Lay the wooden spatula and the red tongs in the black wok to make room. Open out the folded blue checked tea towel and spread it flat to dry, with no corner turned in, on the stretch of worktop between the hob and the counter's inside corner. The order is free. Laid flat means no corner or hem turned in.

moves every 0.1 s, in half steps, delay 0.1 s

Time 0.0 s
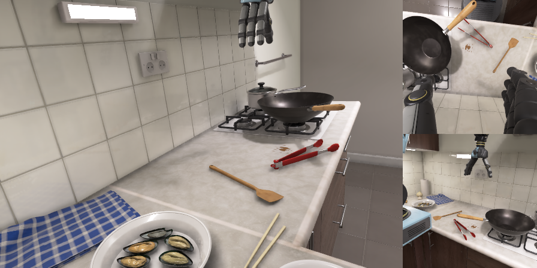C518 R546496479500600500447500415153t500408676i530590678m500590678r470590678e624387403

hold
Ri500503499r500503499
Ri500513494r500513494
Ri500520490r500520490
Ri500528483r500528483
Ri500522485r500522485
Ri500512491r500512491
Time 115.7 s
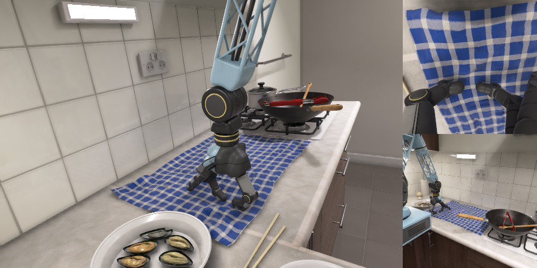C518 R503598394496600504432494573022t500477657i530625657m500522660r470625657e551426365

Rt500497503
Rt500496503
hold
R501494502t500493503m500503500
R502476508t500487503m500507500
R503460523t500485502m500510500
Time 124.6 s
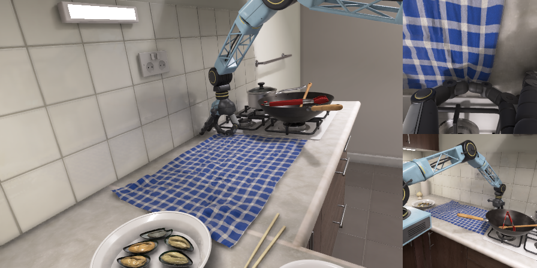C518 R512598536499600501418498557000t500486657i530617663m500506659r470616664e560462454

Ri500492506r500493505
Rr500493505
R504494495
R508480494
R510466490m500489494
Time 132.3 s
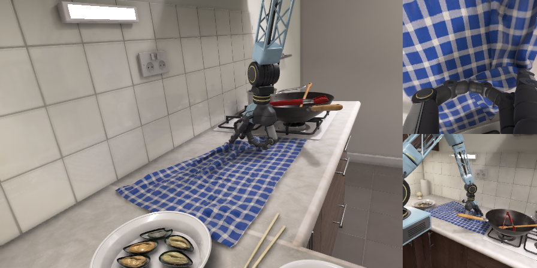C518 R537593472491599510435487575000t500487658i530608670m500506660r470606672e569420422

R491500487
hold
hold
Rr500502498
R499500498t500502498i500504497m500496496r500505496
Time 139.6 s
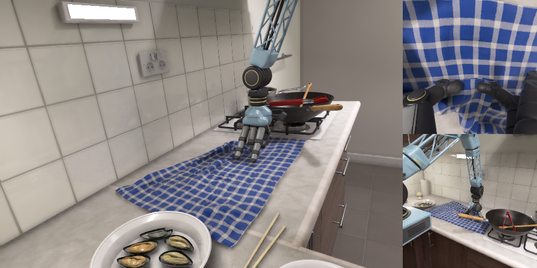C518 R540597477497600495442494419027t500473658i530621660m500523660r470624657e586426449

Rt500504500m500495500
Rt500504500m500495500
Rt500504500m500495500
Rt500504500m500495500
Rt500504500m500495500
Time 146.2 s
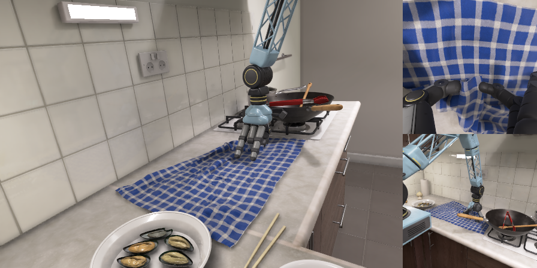C518 R540596477496600495442494419035t500470658i530625657m500528660r470624658e585425447

R494490489505500497500
R496488493504500495500
R494488494504500495500
R494490494505500497500
R497496495504500498500
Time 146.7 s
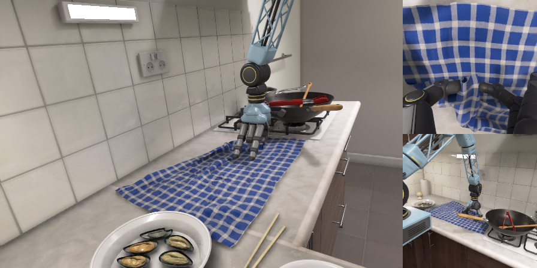C518 R539593475499600499442498419035t500470658i530625657m500528660r470624658e581422440

hold
R501500502
hold
hold
hold
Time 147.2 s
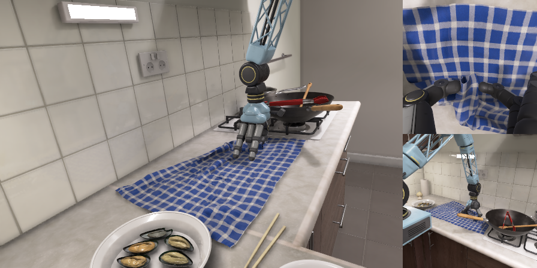C518 R539593475500600500442500419035t500470658i530625657m500528660r470624658e580422438

hold
Rt500504500m500496500
Rt500506500m500495500
R501498502t500505500m500495500
Rm500495500
R502496499t500502500m500495500
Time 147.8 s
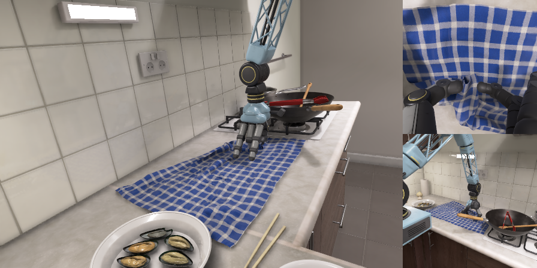C518 R539593475500600500442500419026t500475658i530625657m500524660r470624658e580422438

Rt500502500m500495500
R500498500t500503500m500495500
R501498502t500504500m500495500
Rt500504500m500495500
R503498501t500504500m500495500
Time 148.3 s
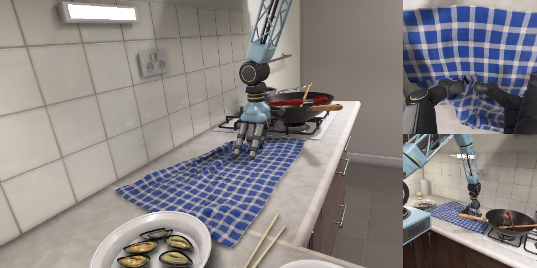C518 R539592475500600500442500419016t500478658i530625657m500517660r470624658e581421438

Rt500504500m500495500
R500498500t500505499m500495500
Rt500505499m500495500
Rt500505499m500495500
Rt500504500m500495500
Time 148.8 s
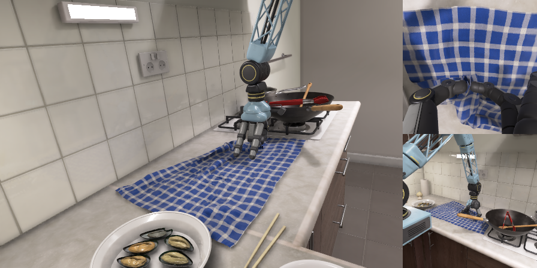C518 R539592475500600500442500419003t500484658i530625657m500509660r470624658e581421438

Rt500505500m500494500
Rt500501499m500498499
Rt500505497i500498502m500492496r500499501
Rt500508495i500494505m500488492r500495504
Rt500510494i500492507m500486491r500491508
Ri500492506
Rt500509495i500492506r500492506
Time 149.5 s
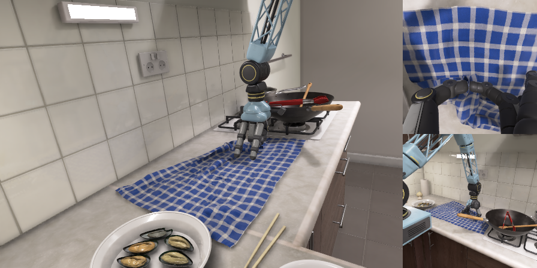C518 R539592475500600500442500419000t500486659i530619662m500507661r470618663e581421438

Ri500492506r500492506
Ri500492505r500492505
R501486502i500492505r500493504
R500468504i500493504
R498454510i500492504r500494503
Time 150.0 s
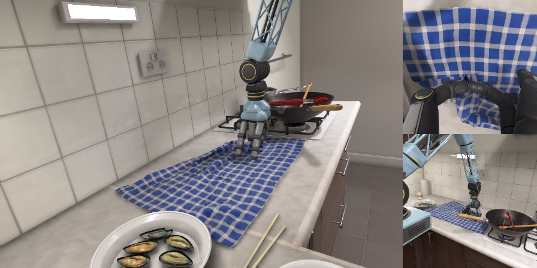C518 R539590475500600500442500419000t500486658i530607671m500507661r470606671e582420438

R497448515i500493504r500493504
R496450518i500494503r500493504
R499456514i500495502r500494503
R500474509r500497501
R499490503i500497501
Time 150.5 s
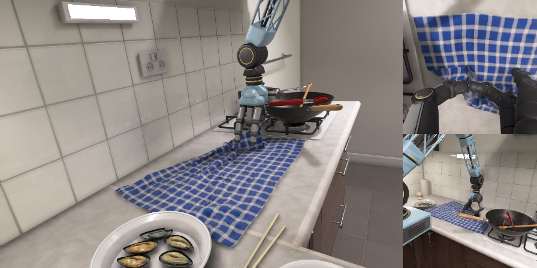C518 R539577479500600500442500419000t500486658i530597675m500507661r470597675e588414434

Rr500498501
hold
hold
R497480506500492496500
R494460510500482491500
R491442514501474488500
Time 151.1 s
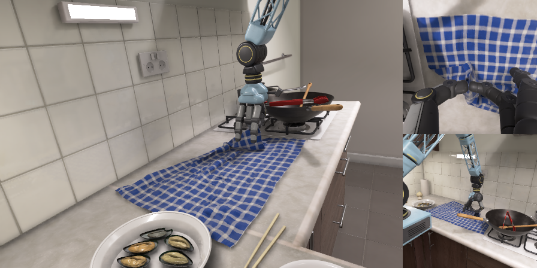C518 R538575479501600500444501417000t500486658i530595676m500507661r470595677e589413434

R491434516500470487500
R489430522499470485500
R488432524500470484500
R485436526500468484500
R479440529499468485500
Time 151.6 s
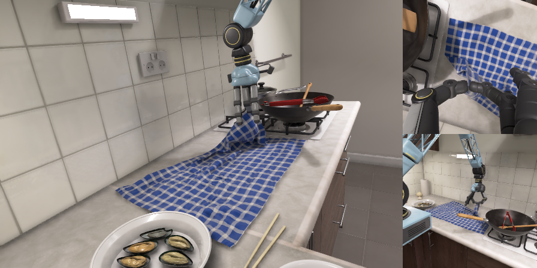C518 R536558484513599502469506405000t500486658i530595676m500507661r470595677e591409429

R476444536499470485500
R474448541501470486500
R471452543501468486500
R471456543500470487500
R474466536501476488500
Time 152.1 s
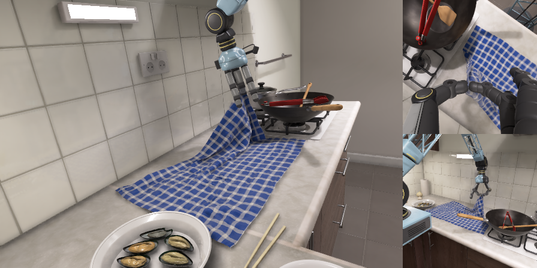C518 R530542494525597507500508400000t500486658i530595676m500507661r470595677e588411431

R481474528502482490500
R490486512
R497496504
R500500500500500500500
R500500500
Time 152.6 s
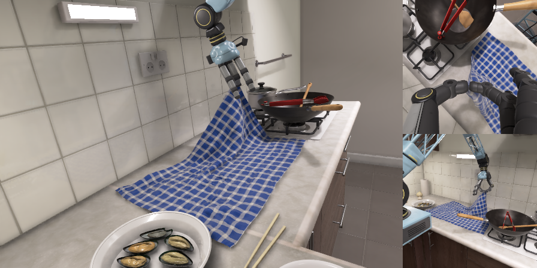C518 R525536501530595511514507401000t500486658i530595676m500507661r470595677e585414432

hold
hold
hold
hold
hold
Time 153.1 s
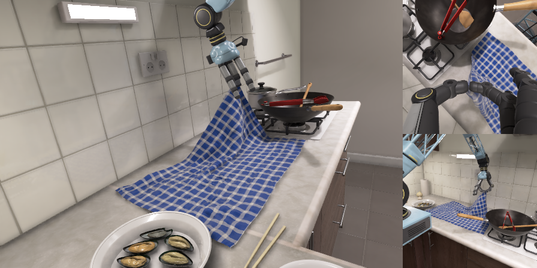C518 R525536501530595511514507401000t500486658i530595676m500507661r470595677e585414433

hold
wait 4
R489504513500502504500
R477510528501506506500
R467516540500508509500
R461518546501510511500
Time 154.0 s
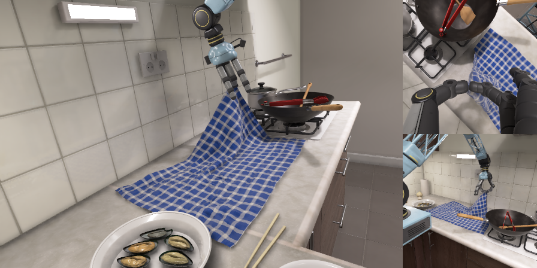C518 R522538505527596510511508401000t500486658i530595676m500507661r470595677e584416434

R460518549502510512500
R462522548502510512500
R462526548502510512500
R464528547502510512500
R465530544503510514500
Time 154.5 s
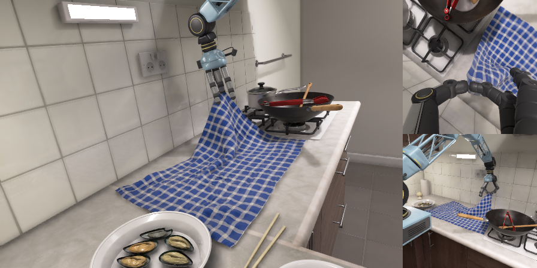C518 R511544518518598509500509400000t500486658i530595676m500507661r470595677e579426443

R466532543503510514500
R469536544502510512500
R469538544502510512500
R471540543504510512500
R473538539504510512500
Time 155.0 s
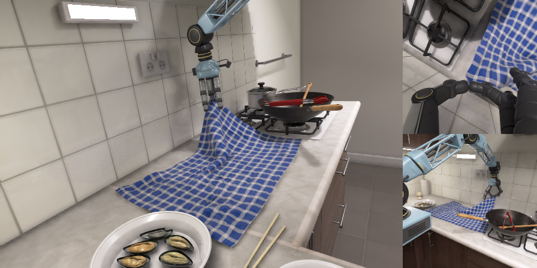C518 R502554530508599509489510401000t500486658i530595676m500507661r470595677e576438452

R477532533502508512500e488532516
R482524526502506508500e492524511
R491512514503502505500e498512508
hold
R502498499
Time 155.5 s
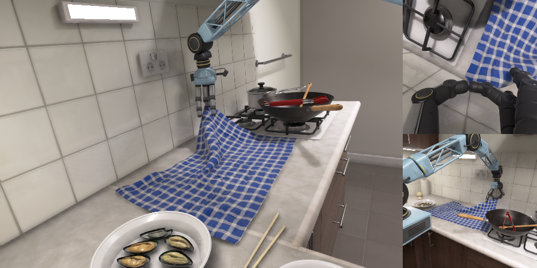C518 R497560537502599510483511402000t500486658i530595676m500507661r470595677e573447456

hold
hold
R500500500
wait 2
R516490492496508500500
R534480484492516502500
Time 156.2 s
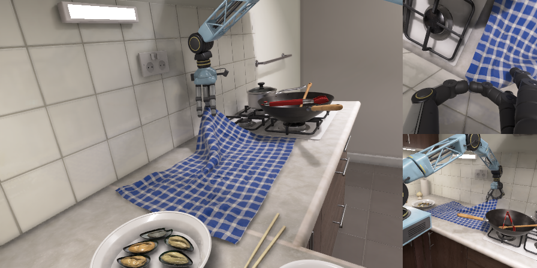C518 R497560536502599510482510402000t500486658i530595676m500507661r470595677e574446456

R550470478490520503500
R555470475490522503500
R557474479488524504500
R560478484488524504500
R553484490490520503500
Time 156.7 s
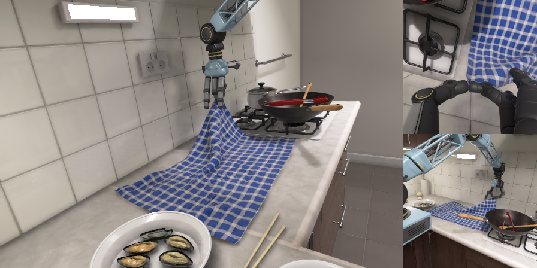C518 R511553530500600501462501407000t500486658i530595676m500507661r470595677e583435455

R544488493492514502500
R522494495494508501500
hold
R500500500499500498500
hold
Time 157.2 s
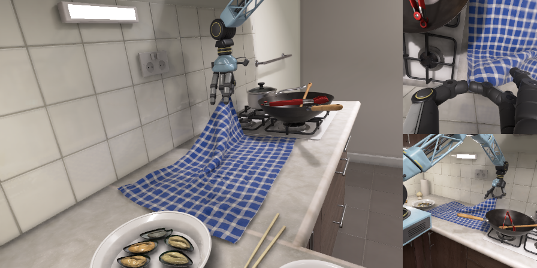C518 R518551529498600497454496411000t500486658i530595676m500507661r470595677e589430455

hold
R501500502
hold
hold
hold
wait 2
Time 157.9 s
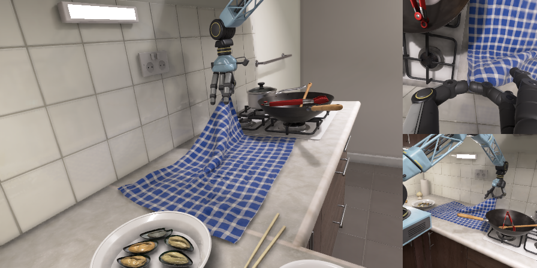C518 R518551529498600497454496411000t500486658i530595676m500507661r470595677e589430455

R493514508503496501500
R489530517506490499500
R483544523509488500500
R482548526510486502500
R486548525510484502500
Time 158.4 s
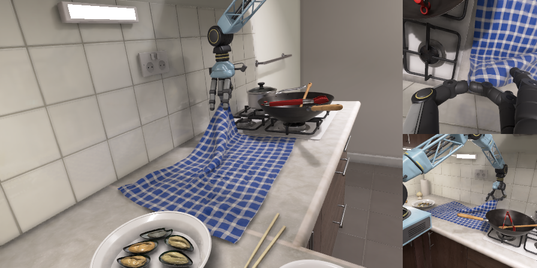C518 R516557532499600500459500409000t500486658i530595676m500507661r470595677e586434457

R487548523511486499500
R486550521511486499500
R487550518510486502500
R492548518510486502500
R493546517510486502500
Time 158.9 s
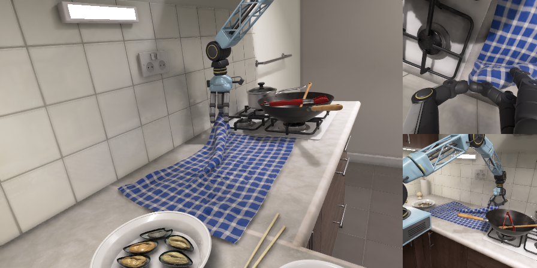C518 R512572539498600510474509404000t500486658i530595676m500507661r470595677e582443460

R491548514510486502500
R491548514509488500500
R494542514509490500500
R494534510507490501500
R498516505
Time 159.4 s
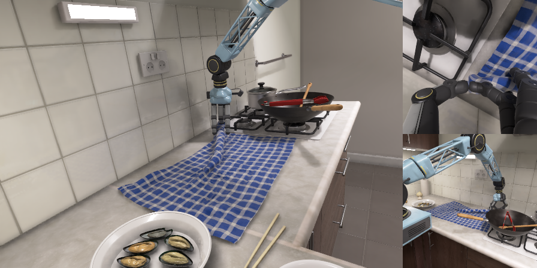C518 R510584544497598517485516403000t500486658i530595676m500507661r470595677e578450463

R501504502
hold
hold
hold
R502482487499498498500
R505462475499496498500
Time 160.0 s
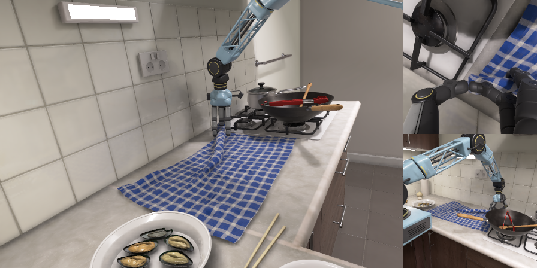C518 R510585544496598518486517402000t500486658i530595676m500507661r470595677e578451463

R506442465498494496500e508450473
R510434459495494496500e511446469
R509436454495494496500
R512442446494494494500
R512452437494492494500
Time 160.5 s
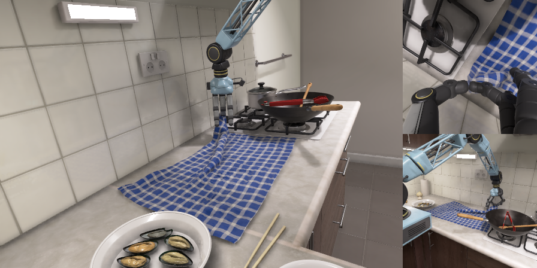C518 R512570533498599515493515401000t500486658i530595676m500507661r470595677e581438456

R512466430493492495500
R514480424493494495500
R516492424494494494500
R514504424494494494500
R512512425494492494500
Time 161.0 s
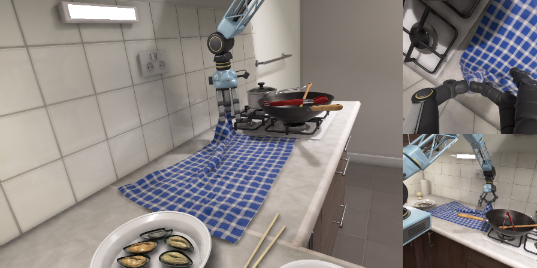C518 R516563513502599511500511401000t500486658i530595676m500507661r470595677e585425447

R512520430495492496500
R513524434495494496500
R513530439495494496500
R510536442495494496500
R507538446495496496500
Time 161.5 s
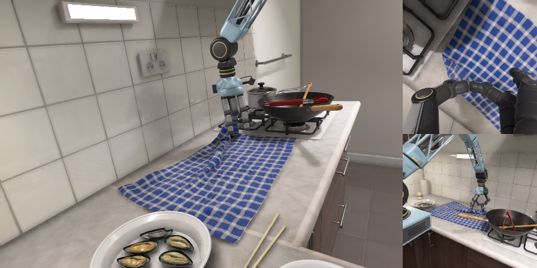C518 R519569496505600508506507400000t500486658i530595676m500507661r470595677e584421441

R508540451495496496500
R507542453495494496500
R508542455495494496500
R508542455496494497500
R508540455496496497500
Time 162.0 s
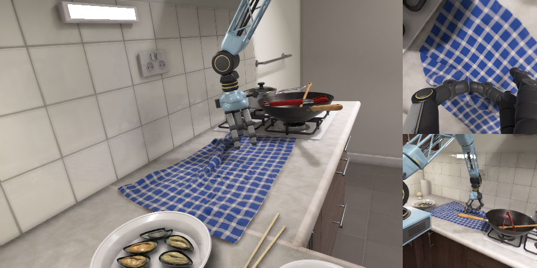C518 R522581481509600504512503401000t500486658i530595676m500507661r470595677e580423440

R506536460496496497500
R504528469496496497500
R504516482
hold
hold
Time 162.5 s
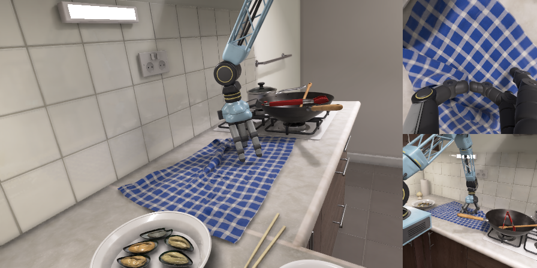C518 R523589473510599502515500401000t500486658i530595676m500507661r470595677e576426439

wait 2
Rt500506496i500502499m500489493r500503498
Rt500498498i500513493m500502497r500514492
Rt500488501i500522487m500515499r500520489
Rt500485500i500521487m500520500r500521487
Rt500486500i500515489m500518501r500516489
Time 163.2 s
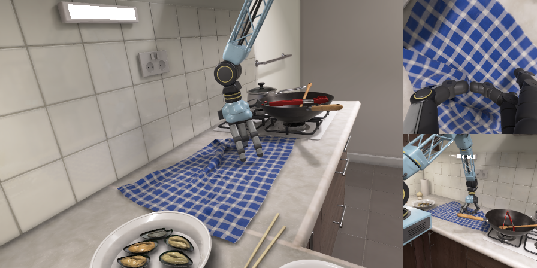C518 R523589473510599502515500401004t500483658i530606670m500511659r470607670e576426439

Rt500492500i500511492m500509501r500507494
Rm500503500r500505495
Rt500499500r500504496
hold
hold
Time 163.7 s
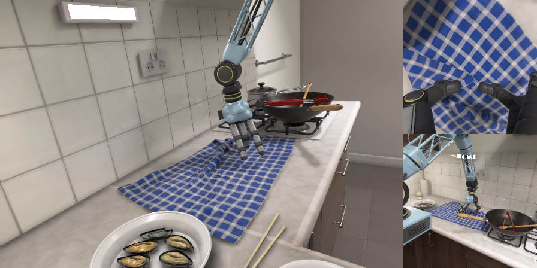C518 R523589473510599502515500401034t500470658i530625657m500527660r470622659e576426439

Rr500501499
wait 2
R495480496e501486486
R489462488
R470452478501504502500
R453456471501508502500
